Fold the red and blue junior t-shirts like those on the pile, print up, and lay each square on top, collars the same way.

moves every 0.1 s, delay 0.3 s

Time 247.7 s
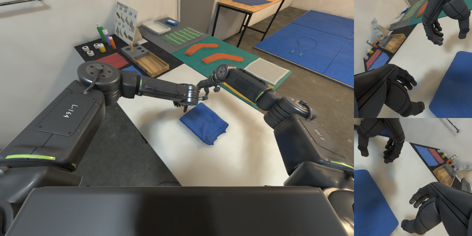C557 R534632375506600497413507549035t513516604i517563605m503563605r489563602l477565592e583578301 L506633351502600493536493407034t512484604i518437606m503437605r489436602l477435592e445558312 E500557

hold
hold
R500501498 L500501498
R499504498500500499500 L500504499e505497500
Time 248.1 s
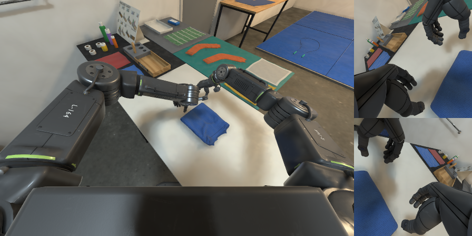C557 R534632375506600497413507549035t513516604i517563605m503563605r489563602l477565592e585578300 L507633351503600493536493407034t512484604i518437606m503437605r489436602l477435592e446558312 E500557

R499507498 L500508499499500499500e506498500
R499509497499500498500 L500509499e506499500
R500511497 L501511498498500499500e507504500
R500513496499500498500 L501513498e505506499
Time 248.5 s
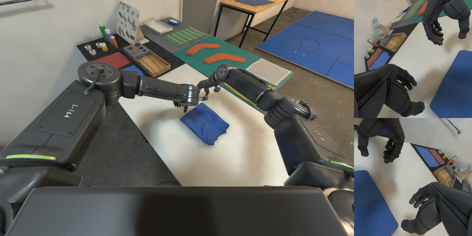C557 R534633375507600497413507549035t513516604i517563605m503563605r489563602l477565592e584578300 L507633351503600493536493407034t512484604i518437606m503437605r489436602l477435592e447557312 E500557

R500514496499500498500 L502514498498500499500
R500515496499500498500 L502514498498500499500
R500514497499500498500 L502514498498501499500
R501514497499500498500 L501514498498501499500
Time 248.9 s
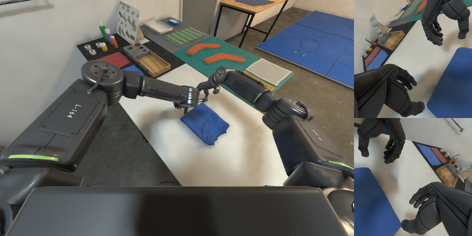C557 R535637374508600496413509549035t513516604i517563605m503563605r489563602l477565592e583580300 L507637351503600492536491407034t512484604i518437606m503437605r489436602l477435592e448558312 E500557

R500512497 L501513498498500499500
R500512497499500498500 L501512498
R500510497 L501510498498500500500
R500508497 L501508499
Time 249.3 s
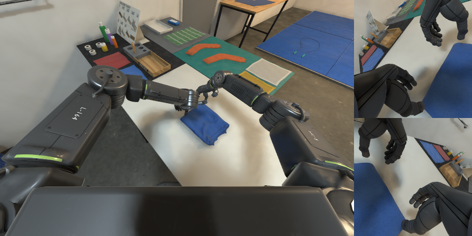C557 R535642373510599494413512548035t513516604i517563605m503563605r489563602l477565592e581581300 L508642350504599489535488407034t512484604i518437606m503437605r489436602l477435592e450562311 E500557

hold
L500502498500500499500
R499499499
hold
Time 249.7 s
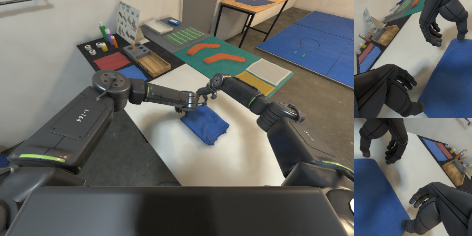C557 R535646373512599493413514548035t513516604i517563605m503563605r489563602l477565592e580583300 L509646350504599487535486407034t512484604i518437606m503437605r489436602l477435592e451564311 E500557

hold
hold
hold
hold
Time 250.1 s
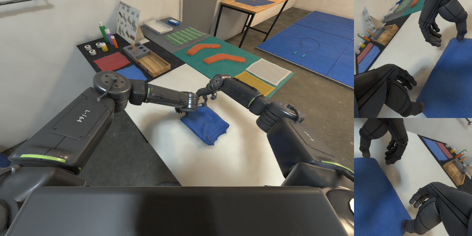C557 R535646373512599494414514548035t513516604i517563605m503563605r489563602l477565592e580583300 L509646350505599487535486407034t512484604i518437606m503437605r489436602l477435592e450565311 E500557

L498499499
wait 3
R499501498 L499501499
R499503498 L499503499
R499506498 L499506499
R499508499 L499508500
R499510499 L499510500
R498511499 L499511500
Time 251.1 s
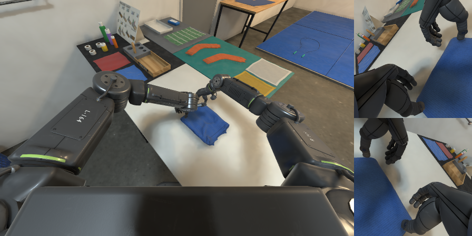C557 R535647373512599494414514548035t513516604i517563605m503563605r489563602l477565592e580583300 L509647350505599487535486407034t512484604i518437606m503437605r489436602l477435592e450565311 E500557

R499511498 L499512499
R499511498 L499512499
R499511499 L499511499
R498510499 L499510499e507505499
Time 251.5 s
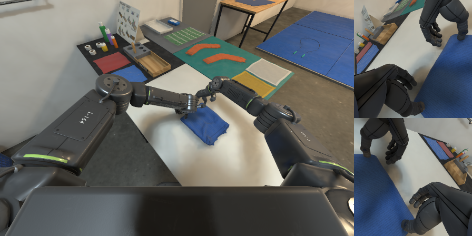C557 R535650373512599493413514548035t513516604i517563605m503563605r489563602l477565592e578585300 L508650350505599487535486407034t512484604i518437606m503437605r489436602l477435592e451568310 E500557

R498508499 L499508500e506504499
R499506498 L499506500
R500504498 L499504499
hold
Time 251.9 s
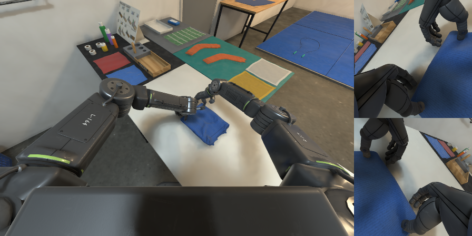C557 R535654373512599493414513548035t513516604i517563605m503563605r489563602l477565592e576586300 L508654350505599487535486407034t512484604i518437606m503437605r489436602l477435592e453569310 E500557

hold
hold
Lt500500501i499500500
hold
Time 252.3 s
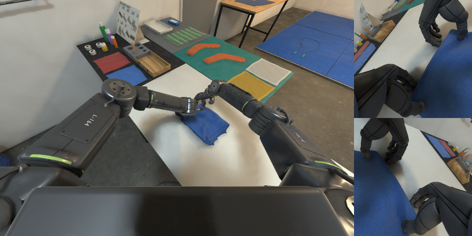C557 R535655373512599494414514548035t512516604i517563605m503563605r489563602l477565592e575587300 L508655351505599487535486407035t512484604i518437606m503437605r489436602l477435592e453570310 E500557

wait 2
Lt500501500
hold
Rt501500501
Rt501500500r500498500l500499499 Lt500499500i500501500m500501500r500502500l500502500
Rt501505500i500497500m500498500r500494500l500494500
R500501498499500499500t501509498i500495499m500497499l500494500 L500501498499500500500t500497500i500503500m500503500r500503500l500501500
R501501498t501512498i500494499m500497499 Lt500495499m500501500r500506500l500505500
R500501498499500498500t501508499m500498500r500497500l500497500 L500501498498500500500t501490498i500505499m500502499l500506500
R500501498t501509499i500496500m500497500 Lt501487497i500506499m500503499r500505500l500506500
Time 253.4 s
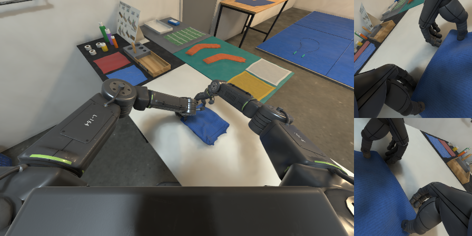C557 R535655373512599494414514548033t512517604i517562605m503562605r489560602l477561592e575587300 L508655351505599487535486407034t513484605i517438605m503438605r489438602l477436592e453570310 E500557

R500501498499500498500t501508499i500496500m500497500r500497500l500498500 L499501498498500499500t501488497
Rt501509498i500496499m500497499l500498500 L499500498i500504499m500503500l500502500
R500501498499500498500t501508498i500495499m500496499r500497500l500497500 L499500498498500499500t500493499i500504499r500502500l500502500
R500501498t501507498r500497500 L499500498m500502500
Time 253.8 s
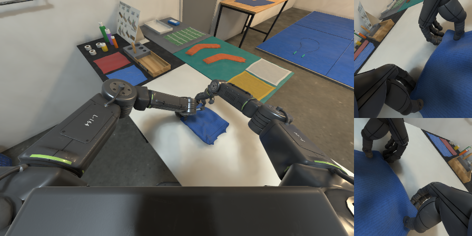C557 R536655373514599492414516548021t513524604i517557605m503559605r489556602l476557592e575586301 L509655350506599485535484408021t513476603i517443605m503441604r489444602l477442592e453570310 E500557

Li500504500m500502500r500502500l500502500
R500500498499500499500t500506499l501498500 L500501498499500500500t500495499i500504500m500503500r500502500l500502500
R501500498499500498500i500497500m500499501r500499500 L500501498498500499500r500502500l500503500
Rt501506499r500499500 Lt500495499i500505499m500503500r500503500
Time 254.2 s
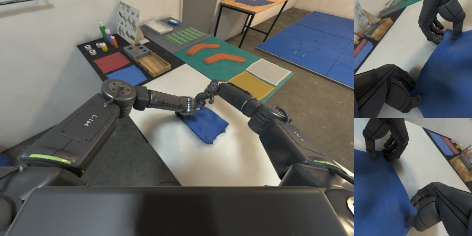C557 R536655373516598491414518548014t513528603i517553604m503555604r489553602l476555592e575586301 L509655350507598483535482408014t513471603i517445604m503443605r489446602l477444592e453570310 E500557

R501501498499500498500m500498500r501498500l500499500 L499500498498500499500t500494499i500505499l500502500
Rt501506498i500496499m500497499r501497500l500498500 L500500497i500505499r500502500l500502500
R501501498499500498500i500495499 L500500497498500500500t500494498i500505498m500503499r500502500
R501501498r500498500l500498500 L500501497r500502500l500502500
